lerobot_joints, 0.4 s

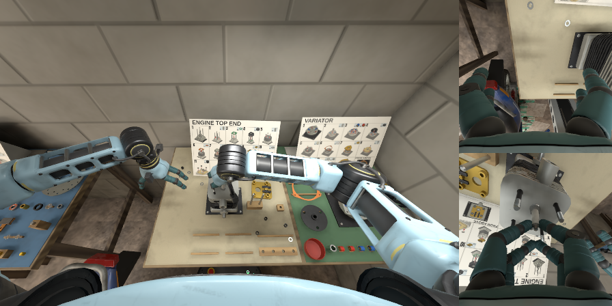R joints 58 20 -79 115 -136 91 155, 404 30 1026, 32 16 -94, -37 93 3, 6, tips 18 -11 130, 19 12 131, -19 5 128, -19 -6 128. L joints 70 65 -86 120 -104 82 -35, 398 246 1004, -1 0 -100, 0 -100 0, 112, tips 19 77 124, 19 -77 124, -19 -77 124, -19 77 125. Torso joints 833. Base. Head 0 52. Camera 130 1 1526, 62 0 -79, 0 -100 0
{"right_j1.pos": 58.3, "right_j2.pos": 20.4, "right_j3.pos": -78.6, "right_j4.pos": 115.1, "right_j5.pos": -135.8, "right_j6.pos": 91.4, "right_j7.pos": 155.4, "right_grip.pos": 6, "right_thumb_x.pos": 18.1, "right_thumb_y.pos": -10.9, "right_thumb_z.pos": 130.3, "right_index_x.pos": 18.6, "right_index_y.pos": 11.6, "right_index_z.pos": 130.8, "right_middle_x.pos": -18.6, "right_middle_y.pos": 5.3, "right_middle_z.pos": 127.6, "right_ring_x.pos": -18.6, "right_ring_y.pos": -5.7, "right_ring_z.pos": 127.9, "left_j1.pos": 70.0, "left_j2.pos": 65.5, "left_j3.pos": -85.9, "left_j4.pos": 119.6, "left_j5.pos": -104.0, "left_j6.pos": 82.2, "left_j7.pos": -35.4, "left_grip.pos": 100, "left_thumb_x.pos": 18.7, "left_thumb_y.pos": 77.1, "left_thumb_z.pos": 124.4, "left_index_x.pos": 18.6, "left_index_y.pos": -76.8, "left_index_z.pos": 124.3, "left_middle_x.pos": -18.6, "left_middle_y.pos": -77.1, "left_middle_z.pos": 124.4, "left_ring_x.pos": -18.6, "left_ring_y.pos": 77.1, "left_ring_z.pos": 124.5, "t1.pos": 833.0, "forward.pos": 0.0, "left.pos": 0.0, "turn_left.pos": 0.0, "pan.pos": -0.1, "tilt.pos": 51.6}

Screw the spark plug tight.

{"right_j1.pos": 60.6, "right_j2.pos": 24.9, "right_j3.pos": -79.0, "right_j4.pos": 115.1, "right_j5.pos": -126.6, "right_j6.pos": 81.4, "right_j7.pos": 127.7, "right_grip.pos": 12, "right_thumb_x.pos": 18.2, "right_thumb_y.pos": -15.2, "right_thumb_z.pos": 130.9, "right_index_x.pos": 18.6, "right_index_y.pos": 15.9, "right_index_z.pos": 131.0, "right_middle_x.pos": -18.6, "right_middle_y.pos": 10.0, "right_middle_z.pos": 127.8, "right_ring_x.pos": -18.6, "right_ring_y.pos": -10.2, "right_ring_z.pos": 128.3, "left_j1.pos": 70.0, "left_j2.pos": 65.4, "left_j3.pos": -85.9, "left_j4.pos": 119.6, "left_j5.pos": -104.0, "left_j6.pos": 82.2, "left_j7.pos": -35.4, "left_grip.pos": 100, "left_thumb_x.pos": 18.6, "left_thumb_y.pos": 77.8, "left_thumb_z.pos": 123.8, "left_index_x.pos": 18.6, "left_index_y.pos": -76.8, "left_index_z.pos": 124.3, "left_middle_x.pos": -18.6, "left_middle_y.pos": -77.1, "left_middle_z.pos": 124.2, "left_ring_x.pos": -18.6, "left_ring_y.pos": 77.2, "left_ring_z.pos": 124.4, "t1.pos": 833.0, "forward.pos": 0.1, "left.pos": 0.0, "turn_left.pos": 0.0, "pan.pos": 0.0, "tilt.pos": 51.6}
